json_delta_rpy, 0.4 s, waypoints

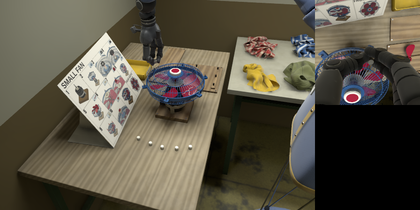R 783 -150 210, 0 -10 -99, -5 -99 10, 0, tips 0 -7 175, 15 2 175, -15 19 178. Base. Camera 316 779 782, 34 -70 -62, -91 -41 -4

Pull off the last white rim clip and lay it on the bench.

{"arm": {"position": {"x": -78.7, "y": 58.7, "z": 42.3}, "rotation": {"roll": -0.1, "pitch": 0.0, "yaw": 2.6}, "thumb": {"thumb_x": 0.0, "thumb_y": 21.5, "thumb_z": -12.0}, "index": {"index_x": 0.0, "index_y": -12.0, "index_z": -6.5}, "middle": {"middle_x": 0.0, "middle_y": -24.5, "middle_z": -10.5}}, "base": {"forward": 0.0, "left": -0.2, "turn_left": 0.0}}
